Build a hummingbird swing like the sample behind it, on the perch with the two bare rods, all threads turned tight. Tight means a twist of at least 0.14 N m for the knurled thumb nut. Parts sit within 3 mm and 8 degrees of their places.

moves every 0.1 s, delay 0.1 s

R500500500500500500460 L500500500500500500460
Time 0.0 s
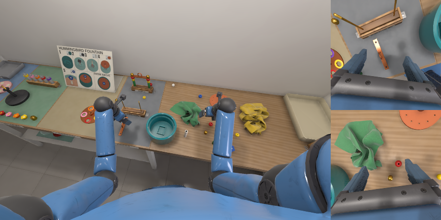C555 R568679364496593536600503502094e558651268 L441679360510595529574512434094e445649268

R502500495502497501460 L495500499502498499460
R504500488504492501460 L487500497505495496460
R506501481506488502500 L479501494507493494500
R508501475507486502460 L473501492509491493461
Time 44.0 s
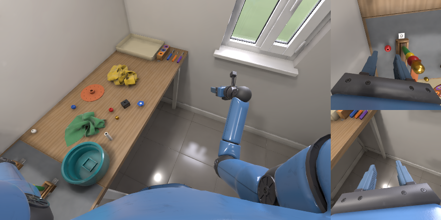C555 R580655397487565575599501517050e565647282 L304653298501600499571499430042e376610269

L499501496500517500500
L499502496500517500500
L499501496500518500500
L499501496500518500500
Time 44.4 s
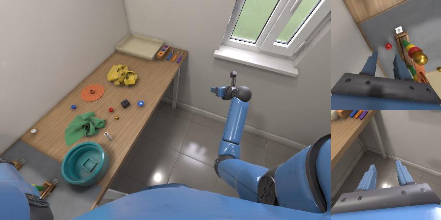C555 R580655397487565575599501517050e565647282 L304654296501600499550499413042e376611268

L499501497501517500500
L499502497501517500500
L499502497500517500500
L499501497500517500500
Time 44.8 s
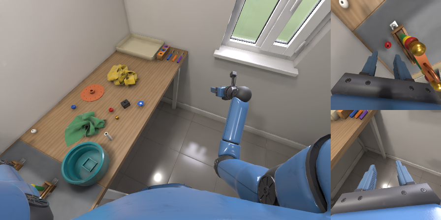C555 R580655397487565575599501517050e565647282 L303655295501600500525500403042e376611267

L499501497500515500500
L500500498500509500500
hold
hold
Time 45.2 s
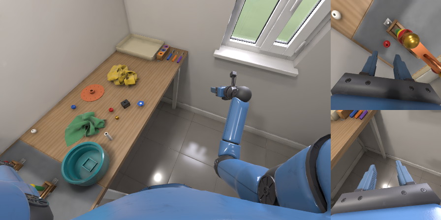C555 R580655397487565575599501517050e565647282 L303655294501600500507500400042e376611267

L502508498
L503516497
L502520498
L501522499
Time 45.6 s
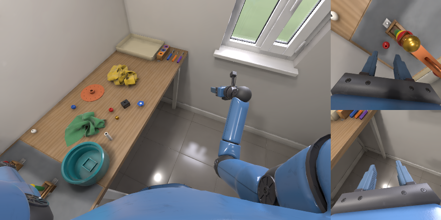C555 R580655397487565575599501517050e565647282 L304660293501600500507500400042e378614266

L501522500
L500522500
L500522500
L500521499
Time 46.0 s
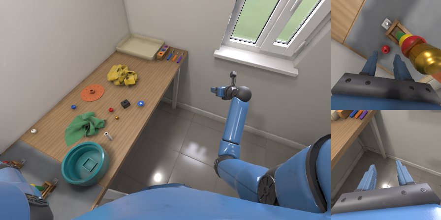C555 R580655397487565575599501517050e565647282 L304670293501600500507499400042e378615266

L500518499
L500515500
L500513500
L500512500
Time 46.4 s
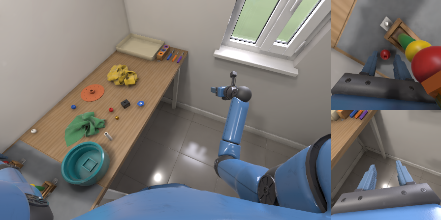C555 R580655397487565575599501517050e565647282 L304678293501600500507499400042e378615266

L500507500
hold
hold
L501500500500500500460
L501500500500500500460
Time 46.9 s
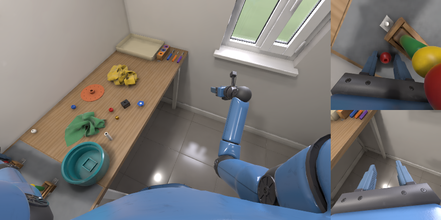C555 R580655397487565575599501517050e565647282 L304680293501600500507500400042e378615266

L500500500500500500460
hold
L500499499500500500471
hold
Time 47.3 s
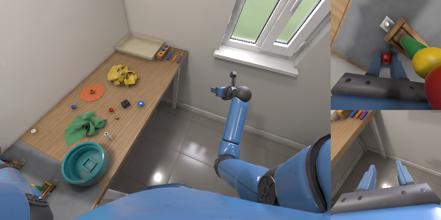C555 R580655397487565575599501517050e565647282 L304681293501600500507499400027e378615266

L500500500
hold
hold
hold
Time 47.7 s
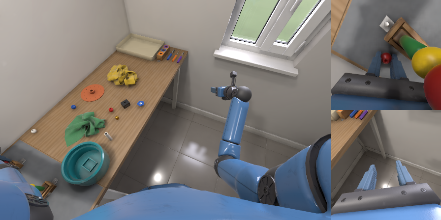C555 R580655397487565575599501517050e565647282 L304681293501600500507499400027e378614266

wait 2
L500489500
L500478500
L501472500
L501470499
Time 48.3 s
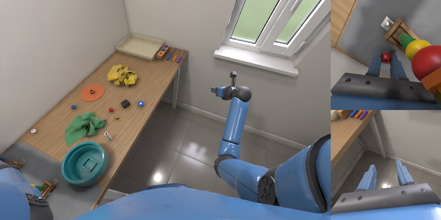C555 R580655397487565575599501517050e565647282 L304673293500600500507500400027e379615266

L500469500
L501470502500500500500
L506475511502501501500
L512480521504502502500
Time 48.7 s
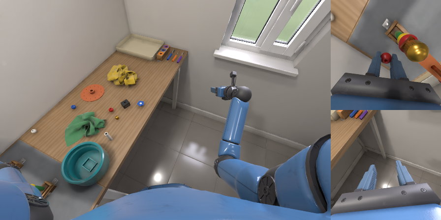C555 R580655397487564575599501517050e565647282 L305660295499600501507501400027e379615267

L520486533507504503500
L525491542508505504500
L529493545509505504500
L530492545510505503500
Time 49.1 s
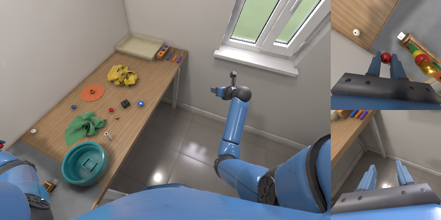C555 R580655397487565575599501517050e565647282 L315655312494599513500513401027e387622271

L530491544510506503500
L530490543510506503500
L531489542510506502500
L533488542511506502500
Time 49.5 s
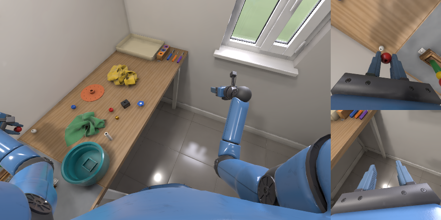C555 R580655397487565575599501517050e565647282 L329651331492596528490527404027e395627275

L533487541511506502500
L533486540511506501500
L534484539511507501500
L535483538512508501500
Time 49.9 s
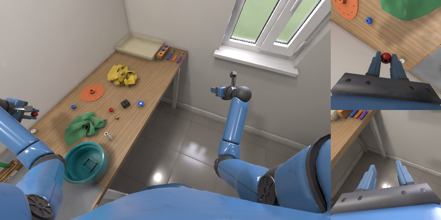C555 R580655397487565575599501517050e565647282 L344644349493589544480542411027e402631279

L535482538512508501500
L537480536513508500500
L538478534513509499500
L538476532513510499500
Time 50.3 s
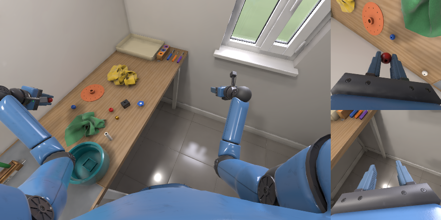C555 R580655397487565575599501517050e565647282 L360636366499579561469558424027e408632282

L538475528513510498500
L537477522512509498500
L530481516510508498500
L521486511507504496500
